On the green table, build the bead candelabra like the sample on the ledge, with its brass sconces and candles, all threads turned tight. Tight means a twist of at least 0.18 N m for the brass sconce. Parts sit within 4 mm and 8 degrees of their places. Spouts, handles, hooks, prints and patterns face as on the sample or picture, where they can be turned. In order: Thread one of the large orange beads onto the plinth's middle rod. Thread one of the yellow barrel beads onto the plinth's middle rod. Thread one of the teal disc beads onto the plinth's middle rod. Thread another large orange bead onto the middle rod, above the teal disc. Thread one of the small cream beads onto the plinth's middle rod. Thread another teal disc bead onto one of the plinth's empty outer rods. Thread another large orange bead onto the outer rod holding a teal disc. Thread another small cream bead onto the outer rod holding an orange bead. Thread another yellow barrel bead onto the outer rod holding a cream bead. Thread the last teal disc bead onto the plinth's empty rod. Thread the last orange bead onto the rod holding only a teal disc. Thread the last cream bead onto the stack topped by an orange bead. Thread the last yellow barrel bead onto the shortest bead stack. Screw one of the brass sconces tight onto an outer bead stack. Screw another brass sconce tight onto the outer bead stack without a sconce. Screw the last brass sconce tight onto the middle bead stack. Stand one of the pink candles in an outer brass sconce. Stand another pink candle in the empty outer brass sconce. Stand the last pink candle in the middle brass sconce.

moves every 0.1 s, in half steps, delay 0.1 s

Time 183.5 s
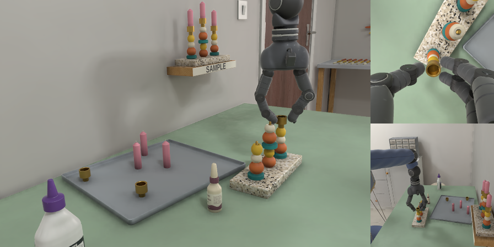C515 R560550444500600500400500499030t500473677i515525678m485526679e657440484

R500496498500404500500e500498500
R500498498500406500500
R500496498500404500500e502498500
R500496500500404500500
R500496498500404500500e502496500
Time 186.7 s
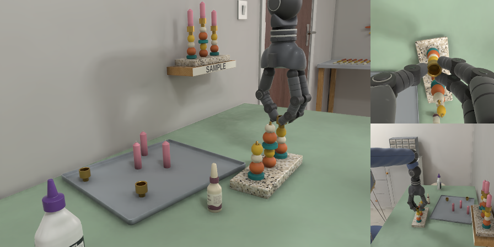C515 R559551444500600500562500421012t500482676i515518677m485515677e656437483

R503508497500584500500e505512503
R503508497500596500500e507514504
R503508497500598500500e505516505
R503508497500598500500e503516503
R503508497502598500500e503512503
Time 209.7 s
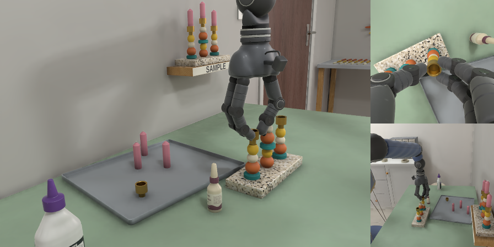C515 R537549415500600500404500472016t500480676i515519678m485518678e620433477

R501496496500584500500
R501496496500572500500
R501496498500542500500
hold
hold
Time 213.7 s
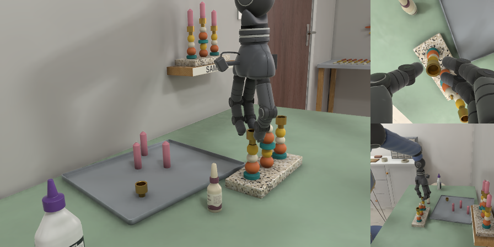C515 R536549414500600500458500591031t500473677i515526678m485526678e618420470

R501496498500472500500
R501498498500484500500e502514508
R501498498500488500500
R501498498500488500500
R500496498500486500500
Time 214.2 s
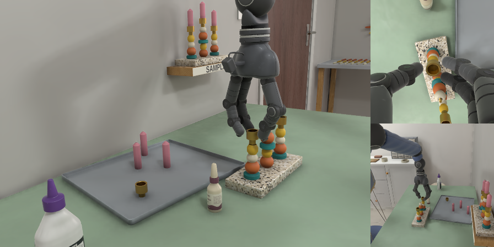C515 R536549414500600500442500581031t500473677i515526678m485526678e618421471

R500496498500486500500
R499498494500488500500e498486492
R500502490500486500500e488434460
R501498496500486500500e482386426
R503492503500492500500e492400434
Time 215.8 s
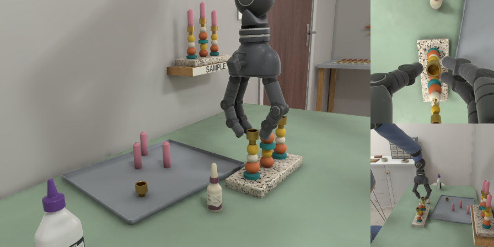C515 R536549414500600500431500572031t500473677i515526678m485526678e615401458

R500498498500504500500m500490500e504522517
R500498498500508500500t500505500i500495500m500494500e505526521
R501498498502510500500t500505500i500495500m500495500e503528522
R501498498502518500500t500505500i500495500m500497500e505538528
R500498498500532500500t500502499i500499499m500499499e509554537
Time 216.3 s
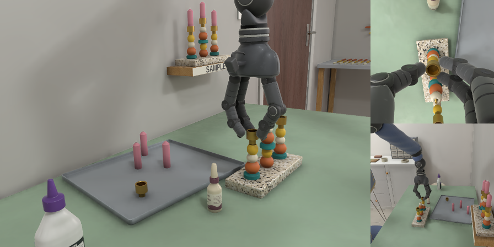C515 R536549414500600500436500577019t500478677i515520678m485519678e616407463

R500498498500558500500t500504498i500498499m500496499e511584551
R500498498502582500500t500503498i500500499m500497499e509590551
R500498498502594500500t500504498i500499499
R499498496502596500500i500498499m500497499
R499498496502596500500t500505498e500514506
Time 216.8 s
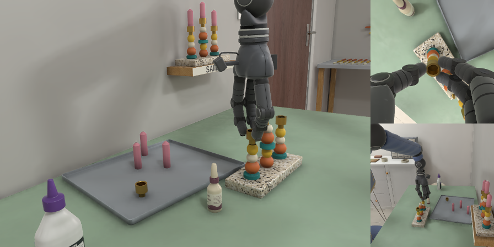C515 R536549414500600500497500600017t500479676i515519677m485518678e618423472

R500496498502594500500m500496499
R500496498500596500500e504512507
R500498498500596500500
R500496498502594500500i500497500
R500496500502596500500e503512505
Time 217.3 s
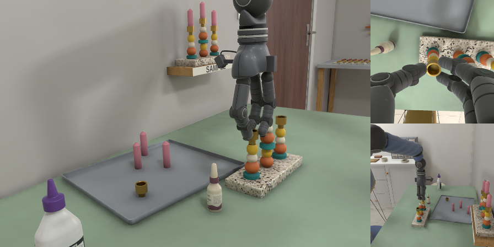C515 R536549414500600500576500565017t500480676i515519677m485518678e618426473

R502498500502596500500
R502496500502596500500e506512507
R502496500500594500500
R502496500500594500500e506512507
R502498500502596500500
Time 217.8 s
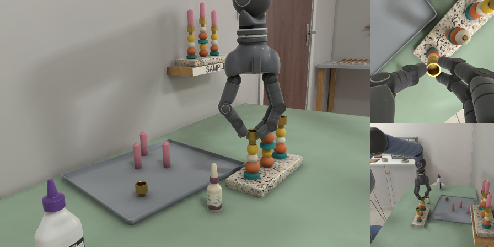C515 R536549415500600499598500481016t500480676i515519678m485518678e619428475

R501498498502596500500e501512506
R501496498502594500500e504498501
R504496499500590500500e506494499
R503498497500592500500
R503496497502594500500
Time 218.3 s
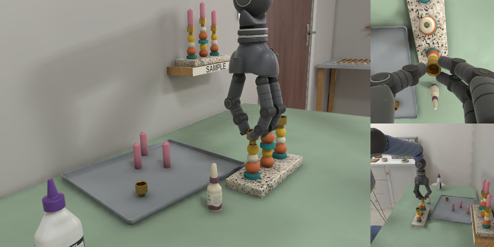C515 R536549415500600500556500417016t500480676i515519678m485518678e619428474

R502496500502596500500e503512505
R501496498500594500500t500505499i500497499m500496498
R501496498500596500500e505510505
R503498497502596500500
R503496497502594500500
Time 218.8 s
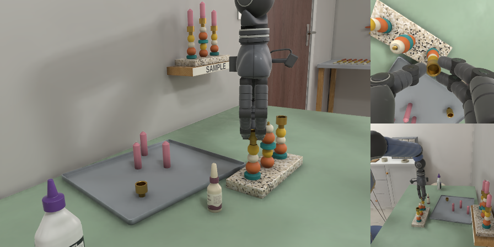C515 R536549415500600499470499405016t500480676i515519678m485517678e620430476

R501496498500594500500e505512505
R501498498500596500500
R501496496502596500500e501510504
R501496496502596500500
R501496496500594500500e503510505
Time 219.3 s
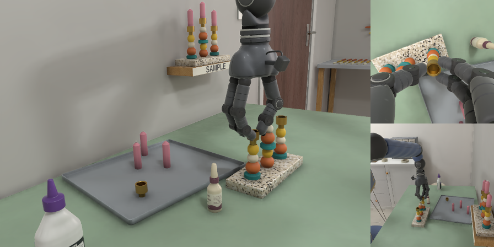C515 R537549415500600500407500463016t500480676i515519678m485517677e619433476

R501496496500586500500
R501496496500570500500
R501498496500542500500
hold
hold
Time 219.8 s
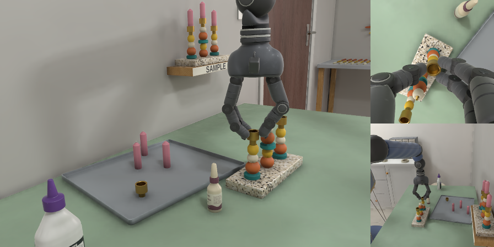C515 R537549414500600500405500530016t500480676i515519678m485517677e619435477

hold
hold
R500496498500498500500t500504499m500497500
R500496498500492500500t500501500i500499500m500499500e501496498
R500496498502482500500t500499500i500501500m500501500
R500496498500468502500t500498500i500502500m500503500
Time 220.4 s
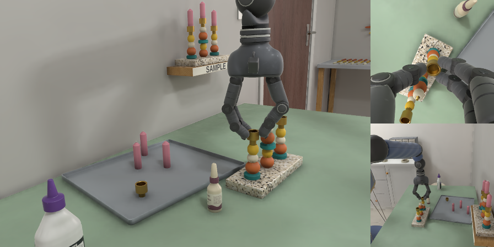C515 R537549414500600499404500528016t500479677i515519678m485517678e619434477

R500498498500442502500t500497500i500504500m500504500
R502498500500418500500t500496500i500505500m500505500e502496500
R500498498500406500500t500495500i500506500m500506500
R500496498500404500500i500504500e504494499
R500498500500406500500
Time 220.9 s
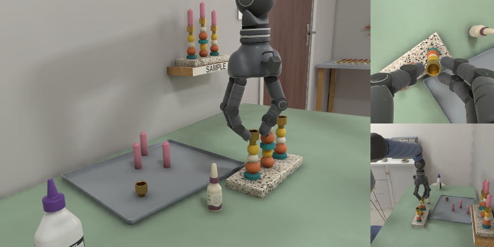C515 R537549414500600500405500469027t500474677i515524678m485522678e619433477

R500496500500404500500m500502501e502498500
R500496500500404500500e502494500
R500496498500404500500m500501500
R500498498500404500500e501494498
R500498498498404500500
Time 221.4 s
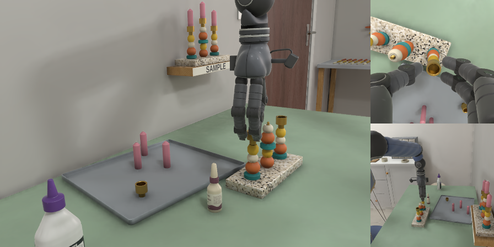C515 R536549415500600500464500407032t500472677i515526678m485526678e619431476

R499496496498404500500e501494498
R499496496500404500500
R499498496500406500500e497492497
R500498498500404500500
R500496498500404502500e501494498
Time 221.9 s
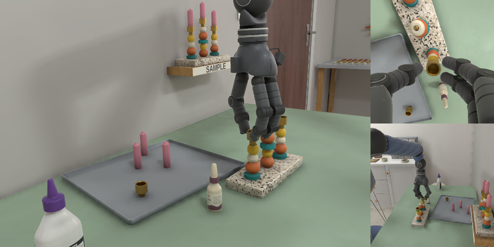C515 R536549415500600500551499414032t500472677i515526678m485526678e618428474

R501496496499404502500
R501498496500404500500e502494500
R501498496500404500500
R499496496500406500500e499492496
R501498496500406500500
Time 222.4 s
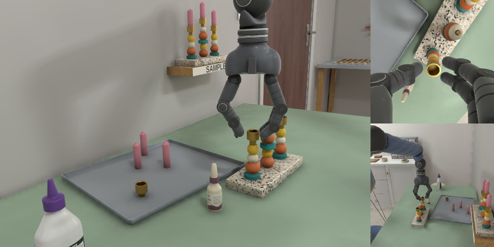C515 R536549414500600500599500487032t500472677i515526678m485526678e618426473

R501498496500404500500e502492500
R501496496498404500500
R501496498498404500500e503490497
R503498497500404500500
R503496497500404502500
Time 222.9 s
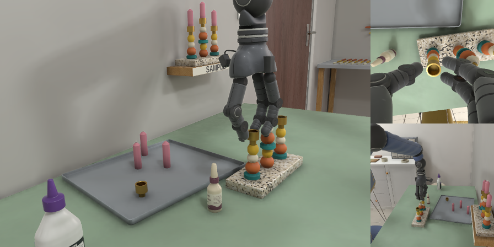C515 R536549414501600500565500576032t500472677i515526678m485526678e617422471

R503498497498404500500e506494499
R501498498498404500500
R501496498500404500500
R502496500500406502500e503492497
R502496500500412500500
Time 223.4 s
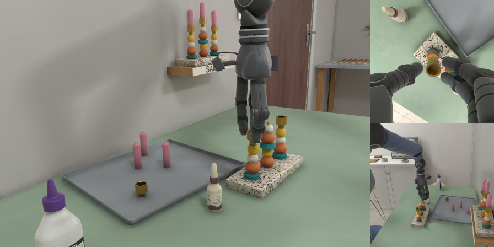C515 R536549414500600500490500599032t500472677i515526678m485526678e618420470

R503496497500442500500
R501498496500472500500e504518509
R500498498500484500500
R502498500500486500500
R501496498500488500500
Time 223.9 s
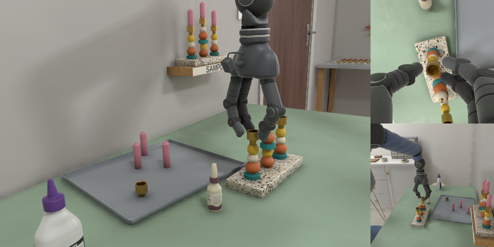C515 R536550414500600500445500583032t500472677i515526678m485526678e618420470

R501498498500488500500
R501498498500486500500
R499500494500486500500e494470483
R498500492500486500500e483414447
R501494498500488500500e483384424
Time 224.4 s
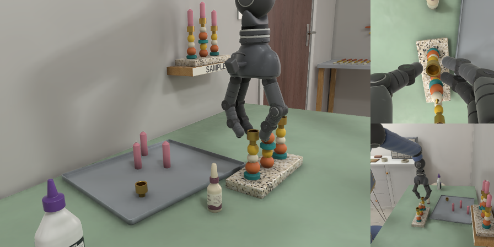C515 R536550414500600500434500576032t500472677i515526678m485526678e617417469

Re495422448
R505494503500498502500
R503498503
hold
hold
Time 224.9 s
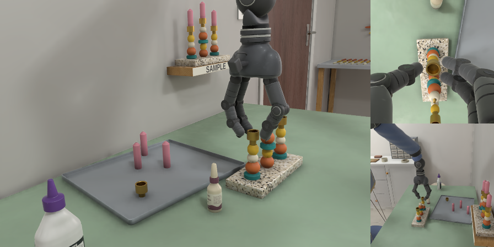C515 R537549414500600500430500572032t500472677i515526678m485526678e616401458

hold
R501498496500502500500t500506500i500495500m500492500e498512509
R501498496500506500500m500490500e500522516
R499500496500508500500t500506500i500495500m500496500e501528520
R499498496500510500500t500506500i500495500m500495500e503532520
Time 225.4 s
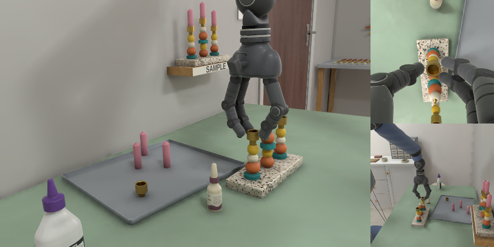C515 R537549414500600500432500573024t500476677i515523678m485521678e615402459

R501498496500520500500t500502500i500495500m500501500e504538526
R501498496500532500500t500503498i500499499m500497499e507554535
R499498496500558500500t500504498i500498499m500495498e509586551
R499498496502582500500i500499499e509592551
R500498498502594500500m500494498
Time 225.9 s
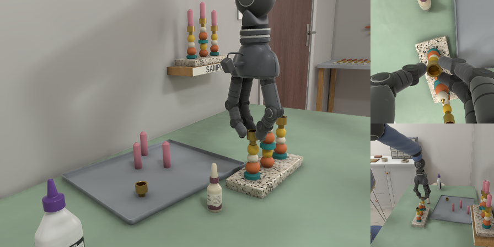C515 R536550413500600500454500589017t500480676i515519678m485520678e617415468

R499498496502596500500t500504498i500498499
R499496496500596500500e502514508
R500496498500596500500
R500496500502594500500t500504499m500494498
R500498500502596500500e501512506
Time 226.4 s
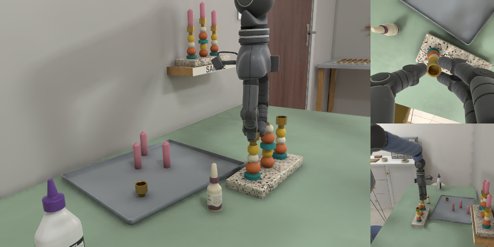C515 R536550413500600500549500587016t500480676i515518677m485519678e618425473

R500496498500596500500
R500496498500596500500e504512507
R500498500502594500500
R500496500502594500500
R500496500500594500500e506514507
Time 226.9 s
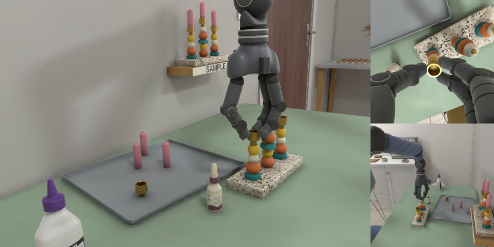C515 R536550414500600500597500526016t500480676i515518677m485519678e618426474

R500496500500596500500
R501496498502596500500e503510505
R501498498502594500500
R501496498502594500500e503510505
R502496500500594500500e504496499
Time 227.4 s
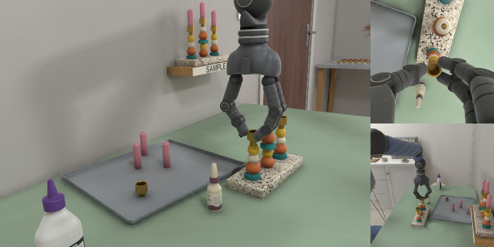C515 R536550414500600500581500441016t500480676i515518677m485519678e618429475

R502496500500592500500
R501496498500594500500e505504503
R503498497500596500500
R503496497502596500500
R501496498501594498500e501512506
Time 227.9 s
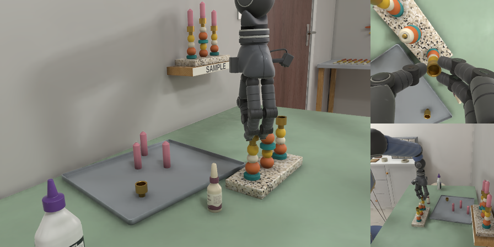C515 R536550414499600500497500400016t500480676i515518677m485519678e619430475

R501496498500596500500
R501496498500596500500e505510505
R503498497500594500500
R501496498502596500500e501508504
R501496498502596500500
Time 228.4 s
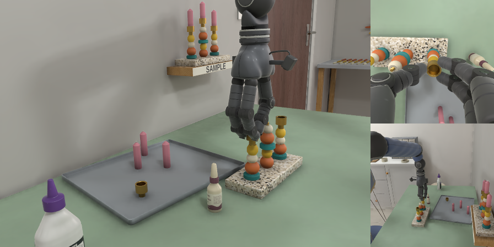C515 R537550414500600500420500440016t500480676i515518677m485519678e619432476

R501496496500596500500e503510505
R503496495500594500500
R503496497500584500500
R501496498500568500500e502508501
R501496498500540500500
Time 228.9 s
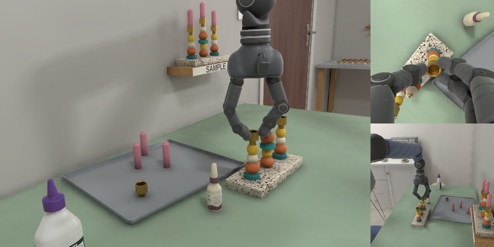C515 R537550414500600500401500513016t500480676i515518677m485519678e619434477

R500496498500516500500
Rt500503499i500499500
R501496498t500502499i500501500m500496498
Rm500497499
R501496498502496500500t500501500i500499500m500499500
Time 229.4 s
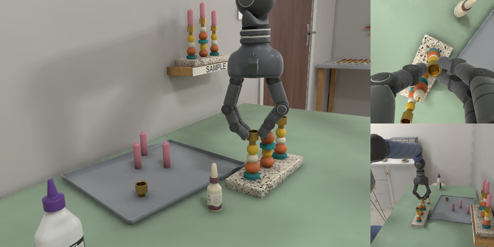C515 R537550414500600500405500531017t500480676i515519677m485519678e619434477

R501496498502492500500t500499500i500500499m500501500
R500496498500482500500t500498500i500502500m500502500
R500498500500468500500t500496500i500503500m500503500
R500498500500442500500t500496500i500505500m500504500e505500503
R500498500500418500500t500495500m500505500
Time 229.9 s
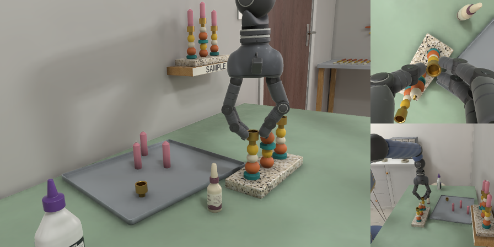C515 R537550414500600500401500512022t500477676i515521677m485521678e619433477

R500496500500408500500i500504501e504494499
R500496500498404500500
R500496498498404500500e504494499
R500498498500404500500i500501500m500501500
R500498498500404502500e501494498
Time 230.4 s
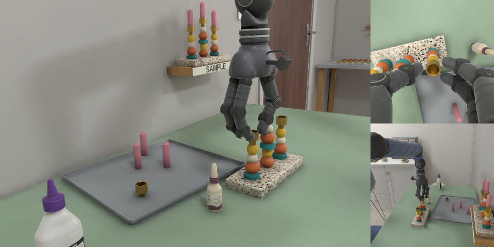C515 R536550415500600499421500438031t500473676i515526678m485526678e619432476

R500498500500404500500
R500496500500404500500
R499496496500404500500e502494500
R499498496500404500500
R499496496500404500500e500494498
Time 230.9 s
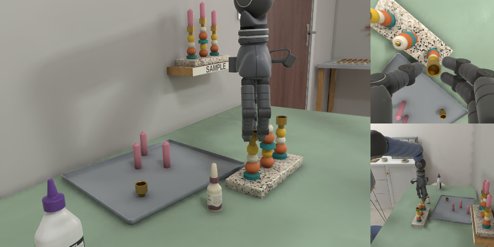C515 R536550415500600500500500400031t500473676i515526678m485526678e619430475

R500498498498404500500e503492497
R500498498498404500500
R499496496500404502500e501494498
R501496496500404502500
R501496496500404500500e500494498
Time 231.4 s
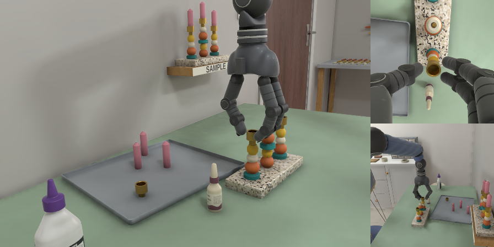C515 R536550415500600500578500438031t500473676i515526678m485526678e618427474

R501498498500406500500
R501498496500406500500e500492498
R501498496498404500500
R501496496498404500500e501492496
R501498498500406500500
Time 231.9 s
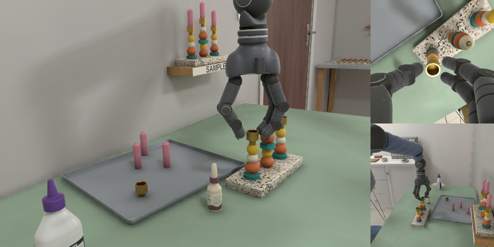C515 R536550414500600500597500523031t500473676i515526678m485526678e618424473

R501496496500404502500e501492496
R501496496500404500500
R503496497500404500500e501492498
R503498497498404500500
R501498498498404500500e506494500
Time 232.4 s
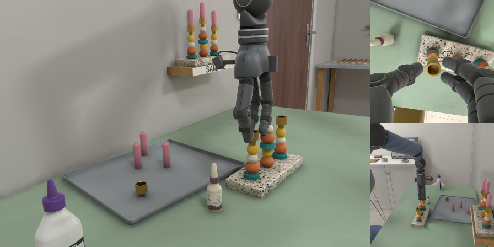C515 R536550414500600500534500594031t500473676i515526678m485526678e617421471

R502498500500404500500
R502496500500404500500e503490497
R503496497500412500500
R501496498500442500500
R501498498500472500500e504516509
